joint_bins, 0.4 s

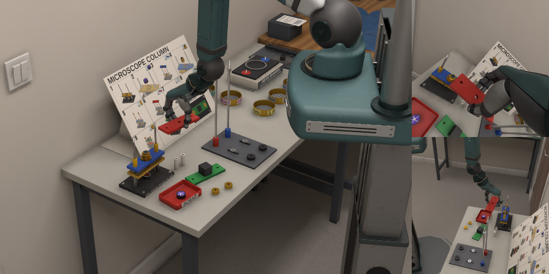R joints 36 63 114 -34 -1, 463 -276 208, 0 -1 -100, 81 -58 0, 39, tips 16 18 124, 23 72 125, 7 72 125. Torso joints 922. Base. Camera 172 1423 1220, 10 -84 -53, -99 -12 0

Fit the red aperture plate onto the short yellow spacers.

106 127 96 160 129 64 128 128 128 128 128 128 128 128 128 128 128 128 128
